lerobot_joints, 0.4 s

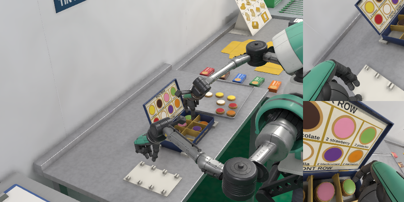R joints 97 23 -98 95 -125 96 -67, 544 -61 68, 1 1 -100, 77 -64 0, 34, tips 14 13 124, 15 81 125, 6 43 73, -10 40 65, -22 40 57. L joints 38 87 -28 112 88 -57 2, 486 359 130, 0 -1 -100, -93 36 -1, 14, tips 15 -32 124, 23 -62 126, 7 -61 125, -10 -40 66, -21 -39 59. Torso joints 253. Base. Camera -230 1365 1089, 49 -71 -50, -84 -53 -7
{"right_j1.pos": 96.7, "right_j2.pos": 22.6, "right_j3.pos": -98.1, "right_j4.pos": 94.6, "right_j5.pos": -124.9, "right_j6.pos": 96.0, "right_j7.pos": -67.3, "right_grip.pos": 36, "right_thumb_x.pos": 14.4, "right_thumb_y.pos": 13.0, "right_thumb_z.pos": 124.4, "right_index_x.pos": 15.0, "right_index_y.pos": 81.1, "right_index_z.pos": 125.3, "right_middle_x.pos": 6.3, "right_middle_y.pos": 43.5, "right_middle_z.pos": 73.1, "right_ring_x.pos": -9.8, "right_ring_y.pos": 40.0, "right_ring_z.pos": 65.0, "right_little_x.pos": -21.9, "right_little_y.pos": 40.2, "right_little_z.pos": 56.9, "left_j1.pos": 37.8, "left_j2.pos": 87.2, "left_j3.pos": -27.9, "left_j4.pos": 111.5, "left_j5.pos": 88.1, "left_j6.pos": -56.7, "left_j7.pos": 2.2, "left_grip.pos": 15, "left_thumb_x.pos": 15.1, "left_thumb_y.pos": -32.3, "left_thumb_z.pos": 124.4, "left_index_x.pos": 23.3, "left_index_y.pos": -61.8, "left_index_z.pos": 125.7, "left_middle_x.pos": 6.6, "left_middle_y.pos": -61.4, "left_middle_z.pos": 125.4, "left_ring_x.pos": -9.7, "left_ring_y.pos": -40.4, "left_ring_z.pos": 65.7, "left_little_x.pos": -21.1, "left_little_y.pos": -39.5, "left_little_z.pos": 59.4, "t1.pos": 253.5, "forward.pos": 0.0, "left.pos": 0.0, "turn_left.pos": 0.0}

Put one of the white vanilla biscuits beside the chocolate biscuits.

{"right_j1.pos": 98.3, "right_j2.pos": 42.9, "right_j3.pos": -100.2, "right_j4.pos": 109.7, "right_j5.pos": -127.0, "right_j6.pos": 92.5, "right_j7.pos": -71.2, "right_grip.pos": 36, "right_thumb_x.pos": 14.4, "right_thumb_y.pos": 12.7, "right_thumb_z.pos": 124.4, "right_index_x.pos": 15.0, "right_index_y.pos": 81.9, "right_index_z.pos": 125.3, "right_middle_x.pos": 6.3, "right_middle_y.pos": 43.5, "right_middle_z.pos": 73.3, "right_ring_x.pos": -9.8, "right_ring_y.pos": 40.0, "right_ring_z.pos": 66.0, "right_little_x.pos": -21.0, "right_little_y.pos": 40.2, "right_little_z.pos": 58.8, "left_j1.pos": 37.9, "left_j2.pos": 87.2, "left_j3.pos": -27.9, "left_j4.pos": 111.5, "left_j5.pos": 88.0, "left_j6.pos": -56.8, "left_j7.pos": 2.3, "left_grip.pos": 15, "left_thumb_x.pos": 15.2, "left_thumb_y.pos": -32.4, "left_thumb_z.pos": 124.4, "left_index_x.pos": 23.3, "left_index_y.pos": -61.4, "left_index_z.pos": 125.8, "left_middle_x.pos": 6.6, "left_middle_y.pos": -61.5, "left_middle_z.pos": 125.4, "left_ring_x.pos": -9.7, "left_ring_y.pos": -40.4, "left_ring_z.pos": 65.6, "left_little_x.pos": -20.9, "left_little_y.pos": -39.5, "left_little_z.pos": 59.4, "t1.pos": 253.5, "forward.pos": 0.0, "left.pos": 0.0, "turn_left.pos": 0.0}
